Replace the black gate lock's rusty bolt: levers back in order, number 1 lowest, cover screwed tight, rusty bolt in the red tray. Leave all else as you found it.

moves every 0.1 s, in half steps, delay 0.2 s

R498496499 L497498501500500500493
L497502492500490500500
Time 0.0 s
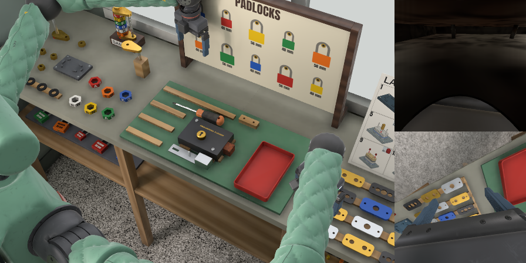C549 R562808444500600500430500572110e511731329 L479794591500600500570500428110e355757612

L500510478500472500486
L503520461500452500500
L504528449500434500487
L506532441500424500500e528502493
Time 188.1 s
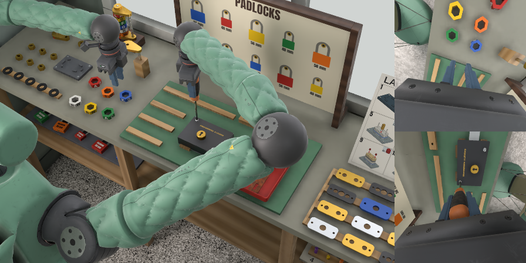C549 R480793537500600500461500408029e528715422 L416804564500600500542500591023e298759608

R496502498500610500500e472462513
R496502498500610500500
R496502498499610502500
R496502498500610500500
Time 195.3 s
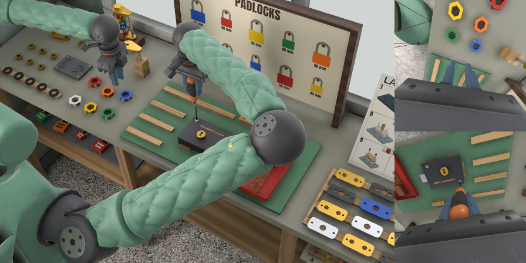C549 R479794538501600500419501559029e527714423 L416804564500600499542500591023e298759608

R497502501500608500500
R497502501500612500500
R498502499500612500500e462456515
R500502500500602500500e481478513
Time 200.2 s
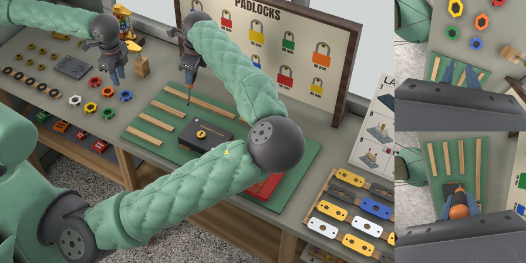C549 R478783541482598512534495594029e525710415 L418803564503600498542501591032e298759608

R487520509540432514500e546594495 L578446484480508464500
R489520510543434512500e542592496 L584442482479508461506
R489520510547436509500e528566491 L586440481479508461500
R487522509549438508500e519548489 L588440482479508459506
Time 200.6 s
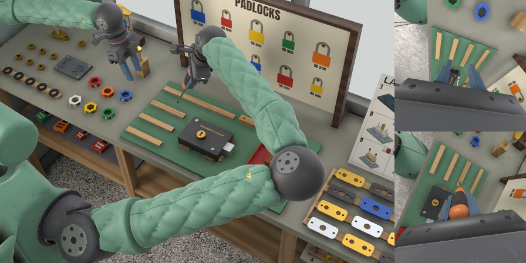C549 R476788543462590523486470594029e537730411 L434793560525595484547503588045e302762609

R487518509553442505500e513536491 L585448480480506462500
R489516508554446503500e517546493 L580462480483504465500
R490512506546456502500e512534497 L566494478489504477500
R494510504533470500500e507524503 L546524478494502488500
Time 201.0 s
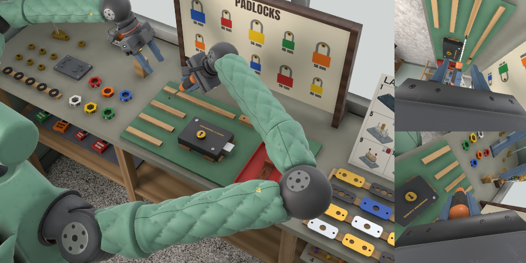C549 R474792545445576534452438562029e541741406 L453782556548582469553502585051e309768610

R493504501518484500500 L530532479
R494498499507494499500 L518524486
L506512492
hold
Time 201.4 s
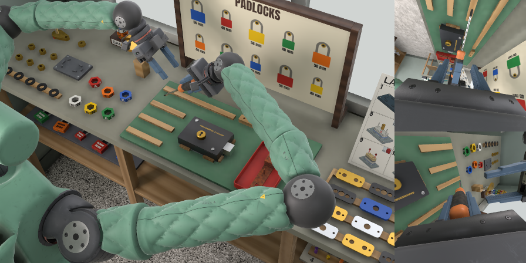C549 R473795546438569538443427538029e543746404 L463786552554577465554501584051e317774611

hold
L498498499
hold
hold
hold
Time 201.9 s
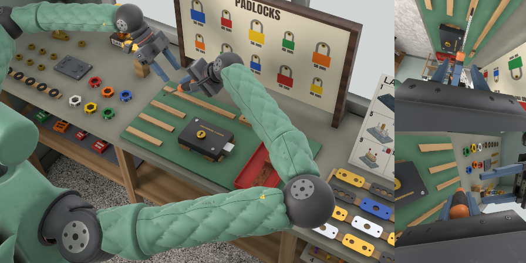C549 R473795546438569538442427537029e543747404 L464787551554577465554501584051e318775611

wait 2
L504506495501500498500
L512518488
L518526484501502498500
L521528483
L523532484
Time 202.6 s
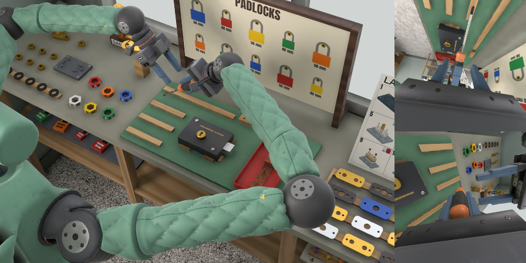C549 R473795546438569538442427537029e543747404 L465790550554576465554500584051e320776611

L520530485
L514522489
L509514491
hold
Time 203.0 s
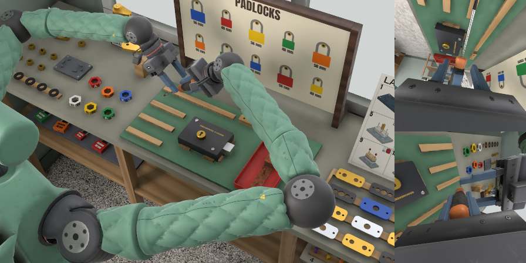C549 R473795546438569538442427537029e543747404 L470797547554576465554500584051e325779611

L499498497
L498496499500500500460
L498498499500500500460
L496498498500500500460
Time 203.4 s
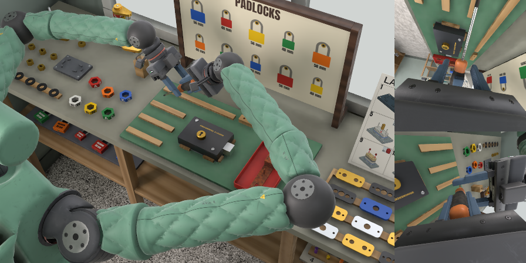C549 R473795546438569538442427537029e543746404 L472799546554576465554500584051e327780610

L496496498500500500460
L496496498500500500473
hold
hold
hold
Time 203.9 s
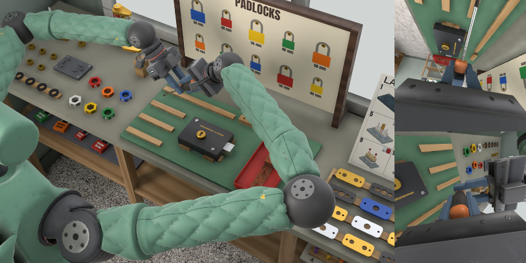C549 R473795546438569538442427537029e543747404 L472799546554576465554500584026e327780610

R497498501500500500521
hold
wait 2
L497496501
hold
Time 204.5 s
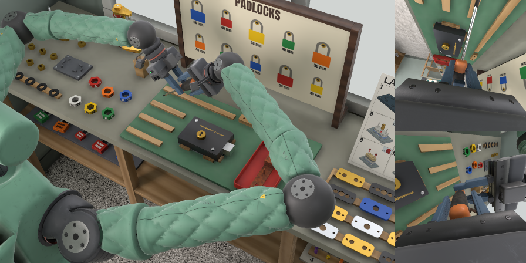C549 R473795546438569538442427537050e543747404 L472799546554576465554500584026e327780610

R504490495
R514478489
R527462480
R540448472
R550444464
R557444459
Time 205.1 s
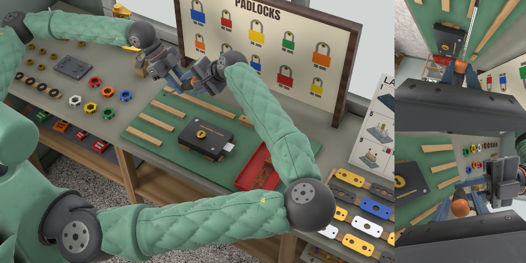C549 R476791544438569538442427537050e543747401 L472799546554576465554500584026e327780610

R562454450 L502504501506500507500
R568468437e501536441 L514518504515500520500
R570482427e501546436 L525532508522498537500
R574486424 L533544509531498550500
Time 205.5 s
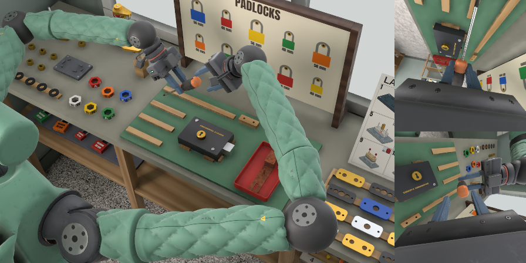C549 R489780535438569538442427537050e542749389 L472800546553578466554500584026e328779610

R573486426 L534550512536498555500
R568486426 L531554515533498551500e630440451
R568484426 L523558513528498544500
R567484428 L514558509519498529500
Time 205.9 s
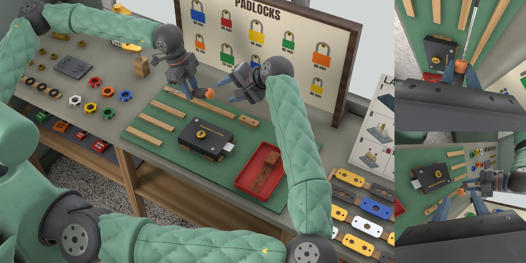C549 R505777519438568538443427537050e541759373 L479809548524596485554500584026e349765604

R567484430 L506558505511500514500
R567484428 L501558503505500504500
R569484429 L498554499
R571484425 L496550498500500500500
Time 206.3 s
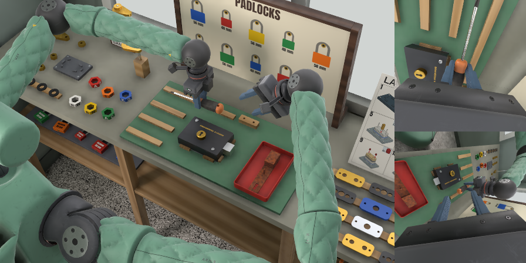C549 R521775503438568538443427537050e538767360 L484823550500600500553500585026e365761598

R572486423 L498538499
R571486425 L498522499
R569486429 L498508499
R563484433
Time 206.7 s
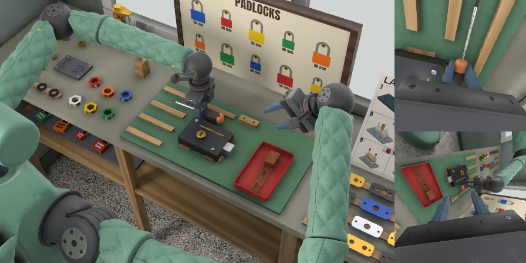C549 R536772486438568538443427537050e535775351 L484834550500600500553500585026e367766598

R553486443
R536490462
R519494478
hold
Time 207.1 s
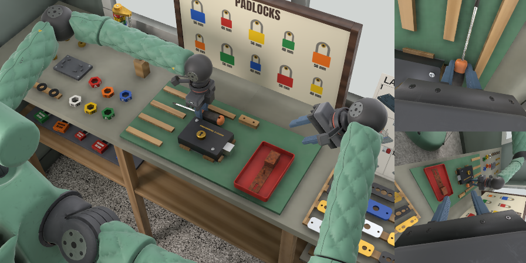C549 R551770472438568538443427537050e533780346 L484835550500600500553500585026e367767598

hold
hold
hold
hold
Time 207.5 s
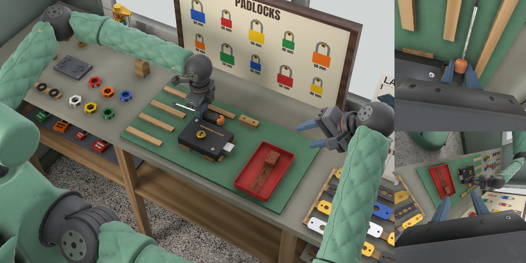C549 R554769469438568538442427537050e533781346 L484835550500600500553500585026e367767598

R496494500
hold
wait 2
L496498498500500500510
L496498498500500500505
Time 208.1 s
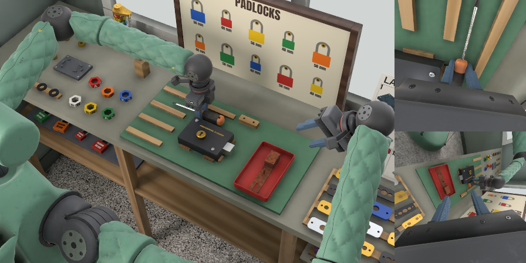C549 R554769469438569538442427537050e533780346 L484835550500600500553500585026e367767598

hold
hold
hold
hold
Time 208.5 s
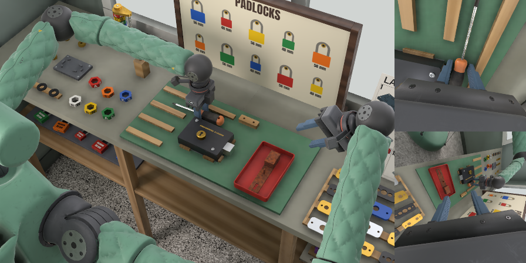C549 R554769469438569538442427537050e533780346 L484835550500600500553500585031e367767598

L497488501
L497472501
L498454499
L498440499
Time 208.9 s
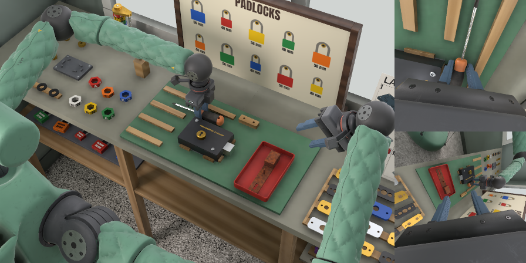C549 R554769469438569538442427537050e533780346 L484835550500600500553500585031e367767598

L493430497500500500505e504466491
L485424495
L471422491500500500519
L458424487
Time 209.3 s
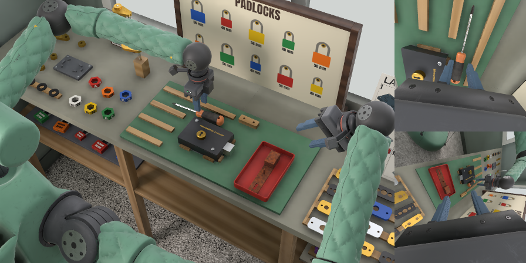C549 R554769469438569538442427537050e533781346 L483821550500600500553500585031e366761597

L450426485500500500514
L447428481
L452440484500500500506
L466454488
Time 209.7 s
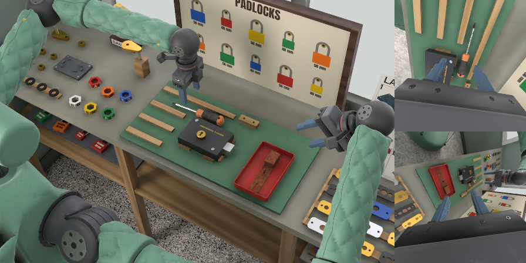C549 R553769469438569538442427537050e533781346 L475806547500600500553500585064e359752598

L479474492
hold
hold
hold
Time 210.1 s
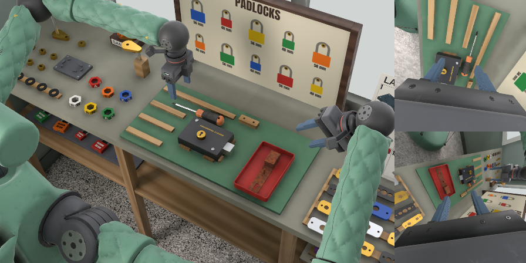C549 R554769469438569538442427537050e533781346 L468798545500600500553500585070e354748599

hold
hold
hold
hold
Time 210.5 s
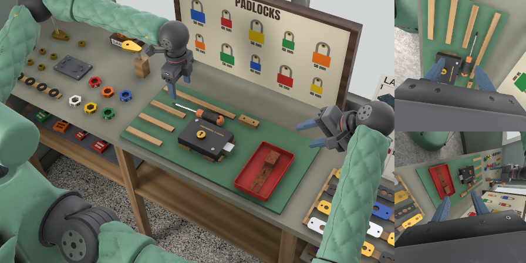C549 R554769469438569538442427537050e533781346 L468798545500600500553500585070e354748599

hold
hold
hold
hold
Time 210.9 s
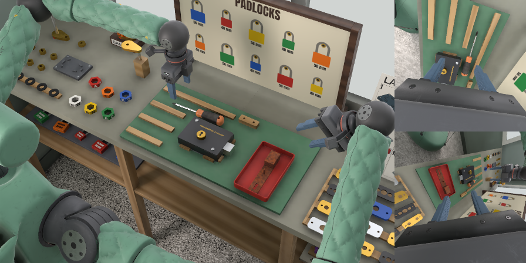C549 R554769469438569538442427537050e533781346 L468798545500600500553500585070e354748599

done
